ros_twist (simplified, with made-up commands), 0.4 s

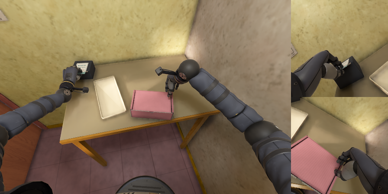R 562 -87 921, -18 9 -98, 98 8 -18, 21, tips 15 29 124, 21 65 125, 4 65 125, -13 65 122, -28 68 109. L 716 449 882, 75 11 -66, -65 -9 -76, 4, tips 15 -37 126, 21 -56 126, 4 -57 127, -13 -54 122, -28 -55 110. Base. Head 3 52. Camera 124 4 1442, 61 4 -79, 6 -100 0

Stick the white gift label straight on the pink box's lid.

right_twist: {linear: {x: 0.000, y: 0.000, z: 0.000}, angular: {x: 0.00, y: 0.00, z: 0.00}}
right_gripper: {position: 0.021}
right_thumb: {thumb_x: 0.000, thumb_y: 0.000, thumb_z: 0.000}
right_index: {index_x: 0.000, index_y: 0.000, index_z: 0.000}
right_middle: {middle_x: 0.000, middle_y: 0.000, middle_z: 0.000}
right_ring: {ring_x: 0.000, ring_y: 0.000, ring_z: 0.000}
right_little: {little_x: 0.000, little_y: 0.000, little_z: 0.000}
left_twist: {linear: {x: 0.004, y: 0.000, z: 0.032}, angular: {x: 0.01, y: -0.11, z: 0.00}}
left_gripper: {position: 0.000}
left_thumb: {thumb_x: 0.002, thumb_y: -0.013, thumb_z: -0.007}
left_index: {index_x: 0.000, index_y: 0.007, index_z: -0.003}
left_middle: {middle_x: 0.000, middle_y: 0.003, middle_z: -0.002}
left_ring: {ring_x: 0.000, ring_y: 0.001, ring_z: -0.001}
left_little: {little_x: 0.000, little_y: 0.003, little_z: 0.000}
cmd_vel: {linear: {x: 0.000, y: 0.000}, angular: {z: 0.000}}
head: {pan: 0.00, tilt: 0.00}
